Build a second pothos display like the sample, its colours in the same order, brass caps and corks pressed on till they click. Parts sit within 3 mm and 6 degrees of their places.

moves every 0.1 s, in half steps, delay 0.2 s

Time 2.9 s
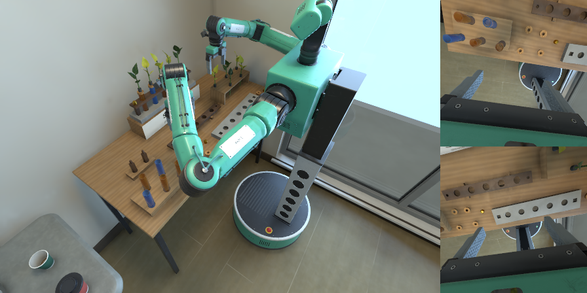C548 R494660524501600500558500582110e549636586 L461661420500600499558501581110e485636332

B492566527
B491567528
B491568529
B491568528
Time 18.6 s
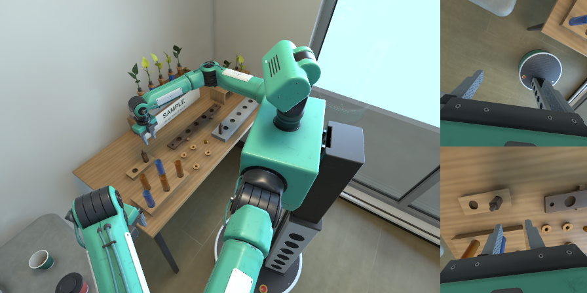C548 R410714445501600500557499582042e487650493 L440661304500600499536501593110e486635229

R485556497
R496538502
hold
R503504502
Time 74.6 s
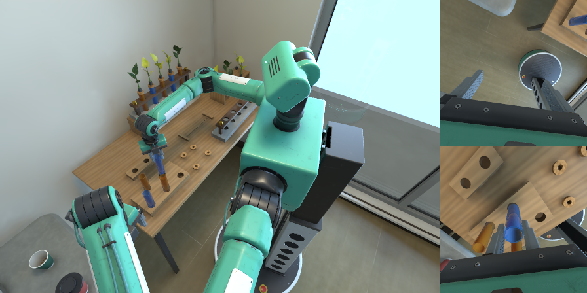C548 R430708419500600501590500544031e487649494 L440661304501600499536500593110e486635229

R565444573
R571460579
R574470581
R576480582
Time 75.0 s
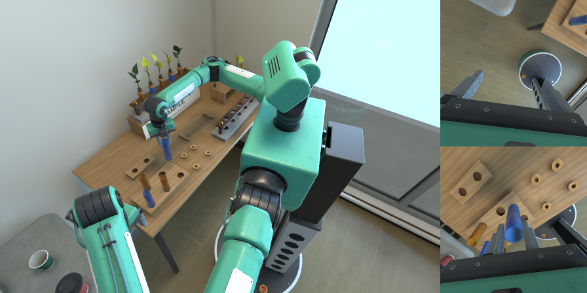C548 R442696433500600500590500544031e498643508 L441661304501600499536500593110e486635229

R576484585
R576488585
R576492585
R578494586
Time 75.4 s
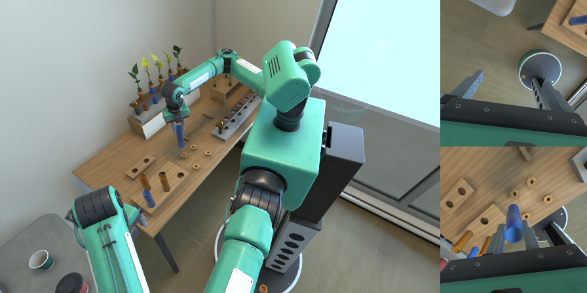C548 R457692451500600500590500544031e516642523 L440661304501600499536500593110e486636229

R578494586e609492549
R576494585
R575492584500498500500
R576492585
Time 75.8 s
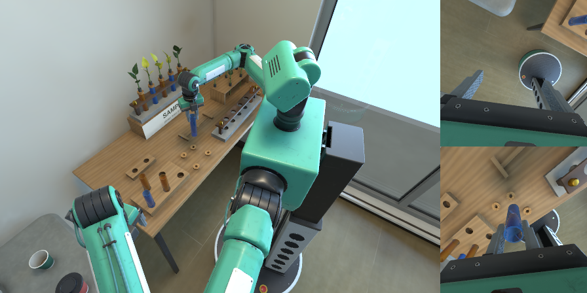C548 R472691469500600500590500544031e539641533 L441661304501600499536500593110e486636229

R576494585
R576494582
R576492582
R576492582
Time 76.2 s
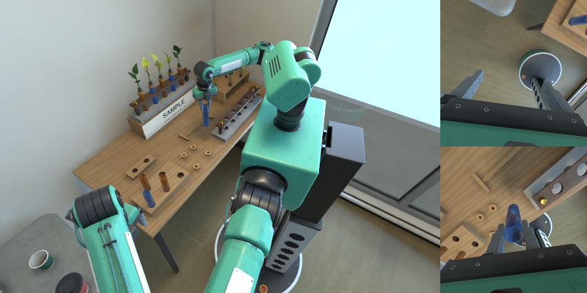C548 R487690487500600500589500545031e565641538 L441661305501600499536500593110e486635229

R575494584
R575494584
R575492584
R576492582
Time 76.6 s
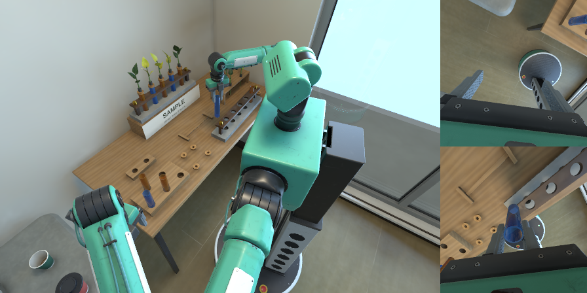C548 R502689505500600500589500545031e590641536 L441661305501600499536500593110e486635229

R576494582
R576494582
R576494582e575502465 Le500494500
R576496582e568506465
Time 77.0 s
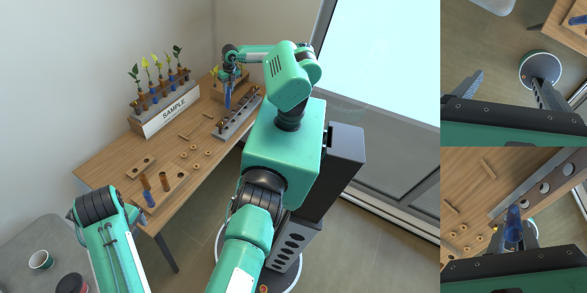C548 R518688523500600500589500545031e610640529 L441661305501600499536500593110e486635229

R574500581
R576506582
R572510580
R567518574e537502476
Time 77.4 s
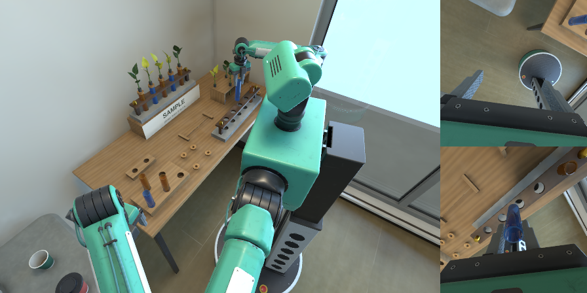C548 R533688540500600500589500545031e624640522 L441661305500600499536500593110e486635229

R558524561
R538528541
R520526520
R508516505
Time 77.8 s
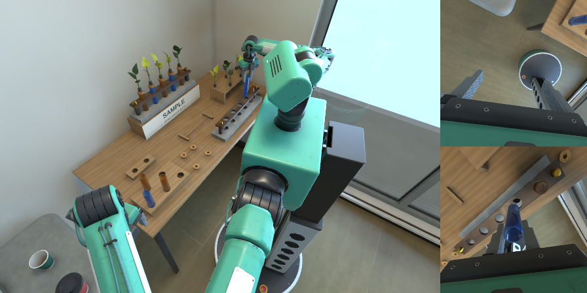C548 R544693554500600500589500545031e630640518 L441661305500600499536501593110e486635229

R503504499
hold
hold
hold
hold
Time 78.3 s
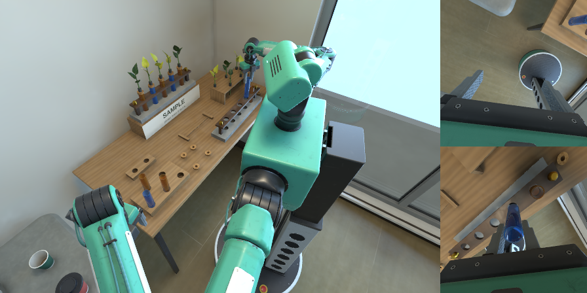C548 R545695555500600500589500545031e630640517 L441661305500600499536501593110e486635229

R499498497
R500498496
R500498496
hold
R501496498
hold
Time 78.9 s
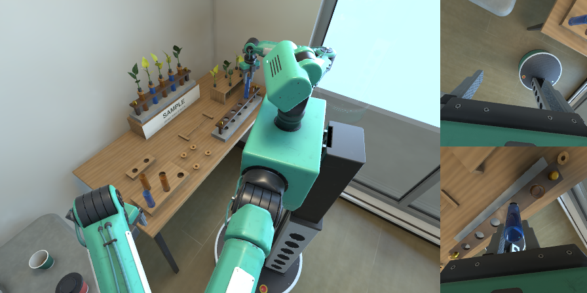C548 R545695554500600500589500545031e630640517 L441661305500600499536501593110e486635229

R501500498
R501508498
R501514498
R501518498
R501524498
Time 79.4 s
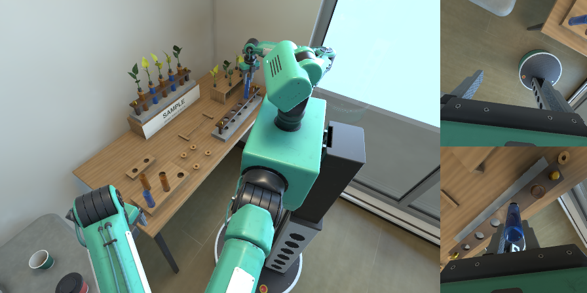C548 R544697554500600500589500545031e630639518 L441661305500600499536501593110e486635229

R501534498
R501544498
R503556499e498504503
R503558499
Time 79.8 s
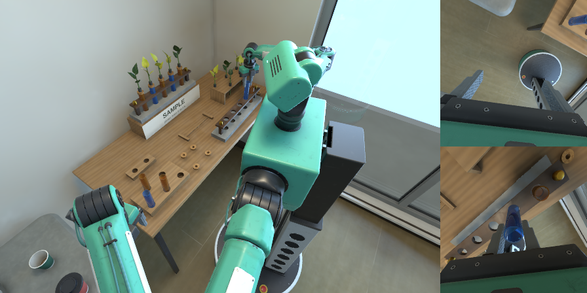C548 R544705554500600500589500545031e629639518 L441661305500600499536501593110e486635229

R501552498
R501542498
R501536498
R501530498
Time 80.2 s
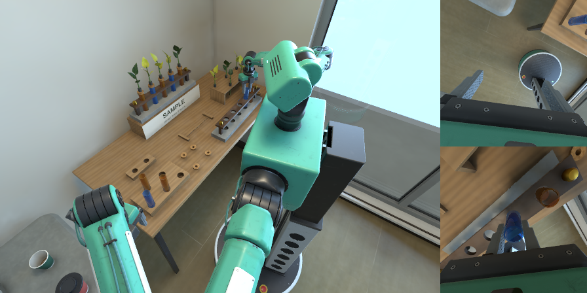C548 R544716554500600500589500545031e628639519 L441661305500600499536501593110e486635229

R501524498
R501514498
hold
R503500499
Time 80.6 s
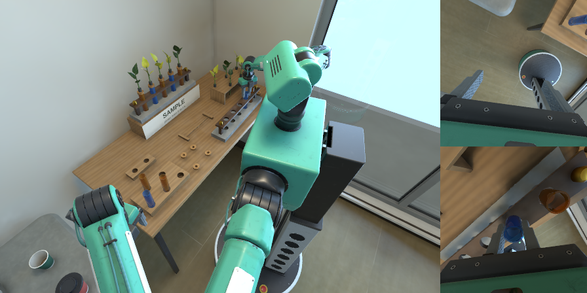C548 R544722554500600500589500545031e627639520 L441661305500600499536501593110e486635229

hold
hold
R501500498500500500521
hold
hold
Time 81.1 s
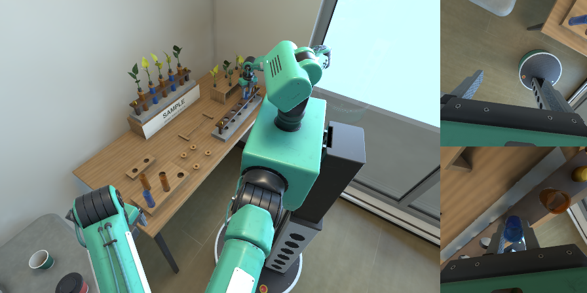C548 R544722554500600500589500545032e627639520 L441661305500600499536501593110e486635229

hold
R501488498
R501470498
R500450496e509506494
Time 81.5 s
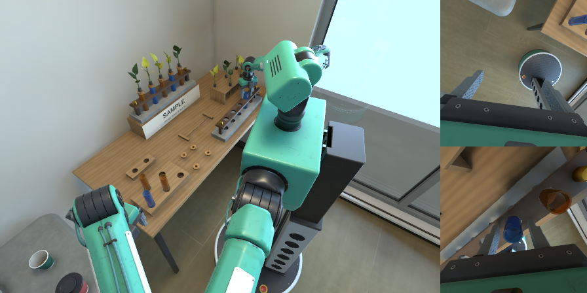C548 R544721554500600500589500545052e627639520 L441661305501600499536501593110e486635229

R500438493e513510491
R487436475500498500500e506506494
R466446450500494500500
R448460426500492500500
